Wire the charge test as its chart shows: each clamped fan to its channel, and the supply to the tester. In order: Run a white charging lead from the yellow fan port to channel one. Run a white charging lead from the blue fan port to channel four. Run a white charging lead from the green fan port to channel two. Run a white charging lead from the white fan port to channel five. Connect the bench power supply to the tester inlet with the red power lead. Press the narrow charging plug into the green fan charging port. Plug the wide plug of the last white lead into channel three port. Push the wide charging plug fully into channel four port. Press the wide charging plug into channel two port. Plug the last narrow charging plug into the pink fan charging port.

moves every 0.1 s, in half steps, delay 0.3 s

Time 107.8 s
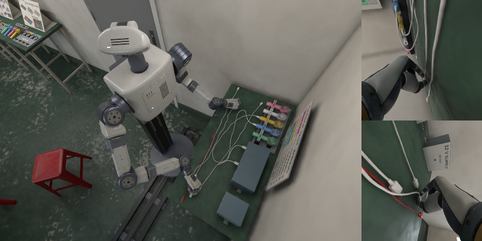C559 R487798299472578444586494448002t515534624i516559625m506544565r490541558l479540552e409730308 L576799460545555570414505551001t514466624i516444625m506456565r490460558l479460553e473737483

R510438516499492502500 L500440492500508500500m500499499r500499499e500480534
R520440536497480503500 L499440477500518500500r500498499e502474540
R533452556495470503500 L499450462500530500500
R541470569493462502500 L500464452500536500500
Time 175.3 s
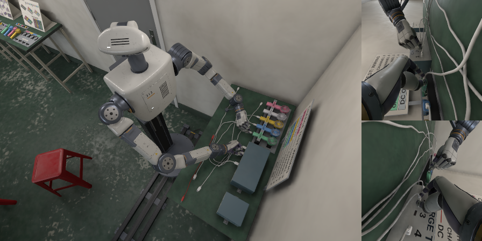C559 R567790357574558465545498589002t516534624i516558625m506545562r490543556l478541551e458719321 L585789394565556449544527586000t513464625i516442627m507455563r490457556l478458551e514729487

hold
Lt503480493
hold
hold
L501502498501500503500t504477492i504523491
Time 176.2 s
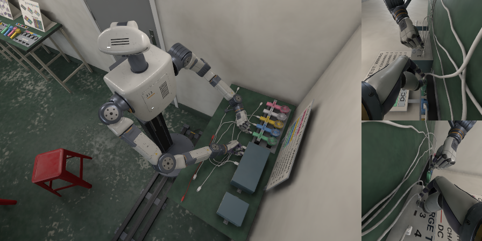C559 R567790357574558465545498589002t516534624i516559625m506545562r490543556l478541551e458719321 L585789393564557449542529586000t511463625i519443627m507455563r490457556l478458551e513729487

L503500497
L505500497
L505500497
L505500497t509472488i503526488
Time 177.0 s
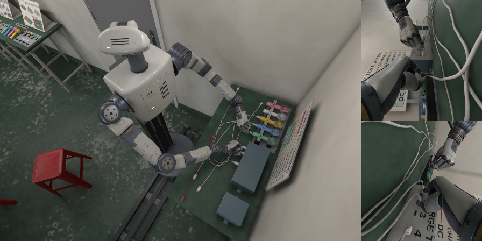C559 R567790357574558465545498589002t516534624i516558625m506545562r490543556l478541551e458719321 L586789393563558449542529586000t511464625i518443626m507455563r490457556l478458551e514729486

Lt512456475i508541475
hold
Lt513456475i509540475
hold
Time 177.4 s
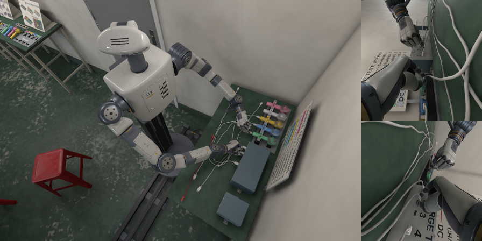C559 R567790357574558464545498589002t516534624i516559625m506545562r490543556l478541551e458719321 L586789393563558449542529586000t511463625i517443626m507455563r490457556l478458551e515729486

hold
L505500497t513459478i508538478
L503500499t513461479i507537479
L502500501t513462480i507535480
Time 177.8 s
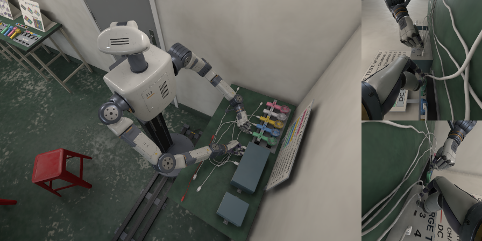C559 R567790357574558464545498589002t516534624i516558625m506545562r490543556l478541551e458719321 L586789393563558449542529586000t510463625i516443626m507455563r490457556l478458551e515729486

L499500502t513463481i507534481
L497500501500496500500t513463482i507534482
L497500501500494500500t512466485i505531485
L497500501500494500500t511474490i504523491m500499499l500499499
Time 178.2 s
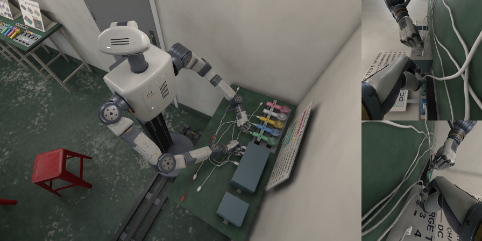C559 R567790357574558465545498589002t516534624i516558625m506545562r490543556l478541551e458719321 L586789393564558449542529586000t511463625i516443626m507455563r490457556l478458551e514729486

Lt508481494i503517494
Lt504482494i503519493
Lt499483494
L500500500
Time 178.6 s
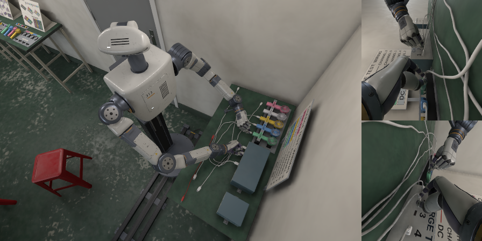C559 R567790357574558465545498589002t516534624i516558625m506545562r490543556l478541551e458719321 L585789393565558451539529587000t519463625i516441627m507454562r490457556l478458550e513729487

hold
Lt498482494l500501501
hold
hold
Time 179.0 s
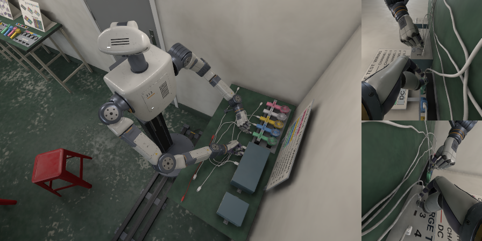C559 R567790357574558465545498589002t516534624i516558625m506545562r490543556l478541551e458719321 L585789393565558451539529587001t519463625i516441627m507454562r490457556l478458550e513729487

hold
hold
L500500500508506496500t501483494i502518494
L500498500515514492500t501485495i502516495
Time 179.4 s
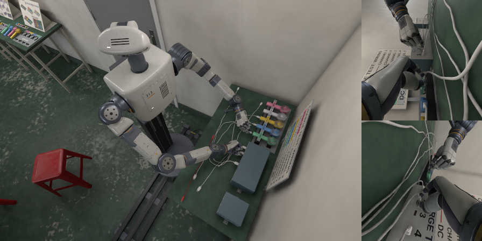C559 R567790357574558465545498589002t516534624i516559625m506545562r490543556l478541551e458719321 L585789393565558451539529587001t515464626i516442627m507454562r490457556l478458551e513729487

L500498500520516490500t501486495i502514495
L498498499518516489500t501487496i502513496
L497498501516514490500t501488496m500501501l501500500
L499498502511510493500i502512496r500500501
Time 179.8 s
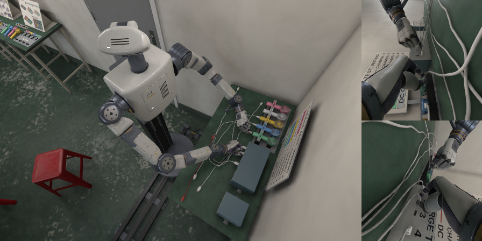C559 R567790357574558465545498589002t516534624i516558625m506545562r490543556l478541551e458719321 L585789393564559451547520586001t514464625i516442627m507454562r490457556l478458551e518725489

L500500500505506497500t501489497i502512496m500501502l501500501
Li502511496r500501501
Lr500501501
Lm500500501
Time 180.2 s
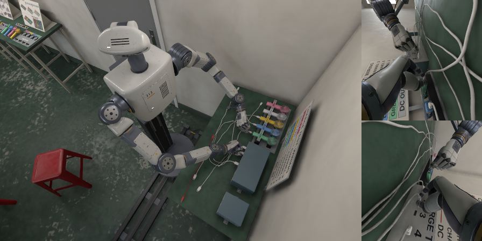C559 R567790357574558465545498589002t516534624i516558625m506545562r490543556l478541551e458719321 L585789394564560452553511584001t514464625i516442627m507455563r490457556l478458551e522722490

Li501510497r500500501l500501501
hold
Lm500500501
hold
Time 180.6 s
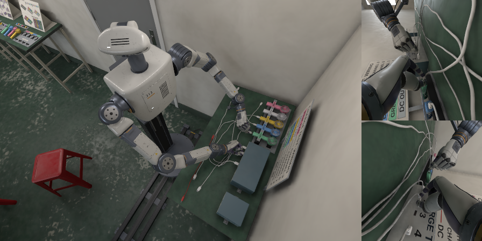C559 R567790357574558465545498589002t516534624i516559625m506545562r490543556l478541551e458719321 L585789394564560451554511584001t513465625i516442626m507456565r490458557l478459552e522722490

Li502511497
L501500498497496501500t501487496i502513496
L501500498492488504500m500500499r500500499l501499499
L499500497489484507500m500500498
L499500497487484507500t502487496l500499499
